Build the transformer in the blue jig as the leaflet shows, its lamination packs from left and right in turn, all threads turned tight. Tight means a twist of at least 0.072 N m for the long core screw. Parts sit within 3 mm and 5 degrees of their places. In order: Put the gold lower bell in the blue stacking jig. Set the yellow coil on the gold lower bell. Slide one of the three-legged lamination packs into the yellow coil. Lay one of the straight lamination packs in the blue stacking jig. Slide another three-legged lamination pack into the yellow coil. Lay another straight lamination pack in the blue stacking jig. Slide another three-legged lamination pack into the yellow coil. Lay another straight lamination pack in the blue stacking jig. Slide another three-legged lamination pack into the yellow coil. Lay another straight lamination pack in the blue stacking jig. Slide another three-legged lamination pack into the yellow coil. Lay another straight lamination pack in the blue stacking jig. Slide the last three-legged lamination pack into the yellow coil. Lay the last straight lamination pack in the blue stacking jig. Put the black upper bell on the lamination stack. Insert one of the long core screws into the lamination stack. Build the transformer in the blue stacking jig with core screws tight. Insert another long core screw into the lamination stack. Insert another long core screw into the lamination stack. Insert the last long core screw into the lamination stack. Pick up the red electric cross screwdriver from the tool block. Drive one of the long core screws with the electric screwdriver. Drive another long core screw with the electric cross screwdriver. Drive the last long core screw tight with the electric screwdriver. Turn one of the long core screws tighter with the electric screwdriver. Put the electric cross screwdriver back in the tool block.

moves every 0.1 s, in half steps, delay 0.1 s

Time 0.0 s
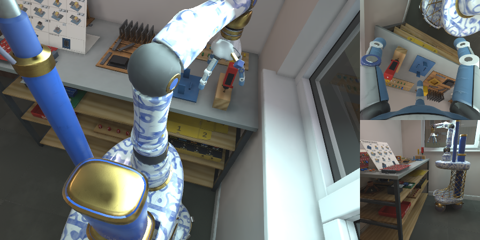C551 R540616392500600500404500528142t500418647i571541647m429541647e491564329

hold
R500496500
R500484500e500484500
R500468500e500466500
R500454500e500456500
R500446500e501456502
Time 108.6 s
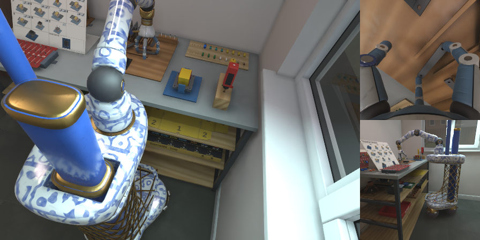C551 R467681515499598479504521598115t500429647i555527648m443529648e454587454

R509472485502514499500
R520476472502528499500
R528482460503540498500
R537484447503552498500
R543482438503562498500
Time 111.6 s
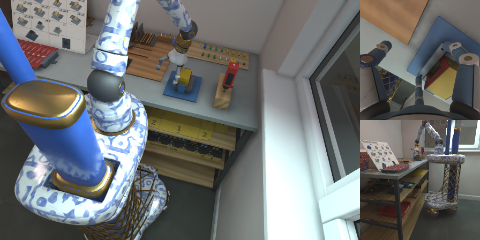C551 R503675462480598505595521477115t500429647i555527648m443529648e469556428

R503500501
R502500499
hold
hold
hold
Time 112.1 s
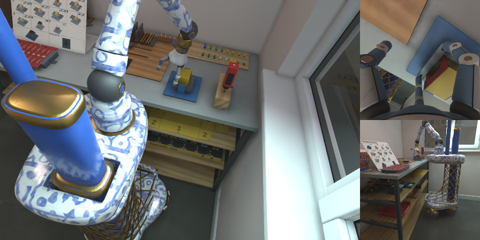C551 R504675462480598505595521477115t500429647i555527648m443529648e469556428

hold
hold
R502498499
hold
hold
R500500500
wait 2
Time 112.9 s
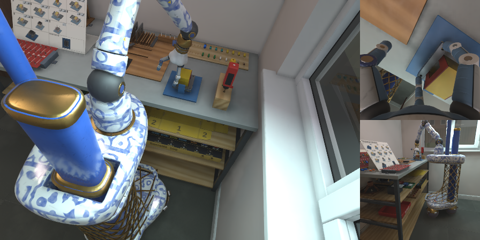C551 R504675462480598505595521477115t500429647i555527648m443529648e469556428

hold
R498500501
hold
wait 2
Ri508505499m494503500
Ri510506499m494504500
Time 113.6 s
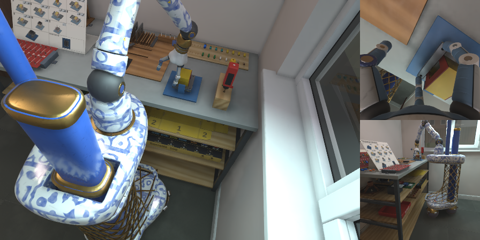C551 R504675462480598505595521477115t500429647i555528648m442529648e469556428

Ri512506498m493504499
Ri507503499m492505498
Ri501500500m492504498
Ri498500501m495503499
Ri496501500m501502500
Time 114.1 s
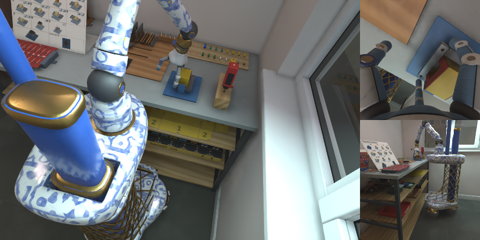C551 R504675462480598505595521477131t500429647i565533647m432535647e469556428

Rm503502500
Rm504501500
Ri499501500m502501500
hold
Ri500501500
Ri502502501m498501501
hold
Ri502502501m498502501
Ri504502500m496503499
Ri505503499
